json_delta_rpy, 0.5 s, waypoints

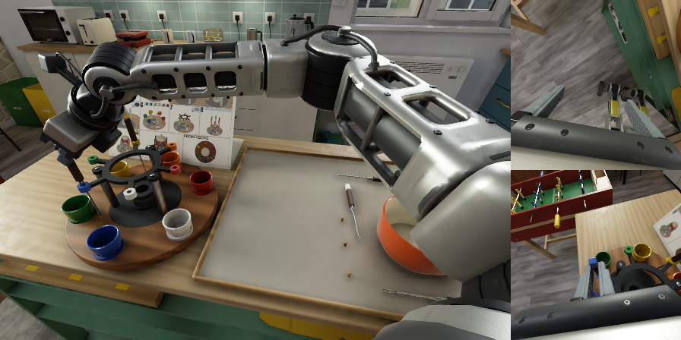R 590 23 214, 51 50 -70, 71 -71 1, 11. L 330 330 231, 0 0 -100, 0 -100 0, 110. Base. Head -34 37. Camera 112 -49 450, 66 -45 -61, -56 -83 0

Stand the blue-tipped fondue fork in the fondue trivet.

{"right": {"position": {"x": 0.0, "y": 0.1, "z": -11.4}, "rotation": {"roll": -0.1, "pitch": 0.0, "yaw": 0.0}, "grip": 0.00}, "left": {"position": {"x": -0.1, "y": 0.1, "z": -0.1}}}
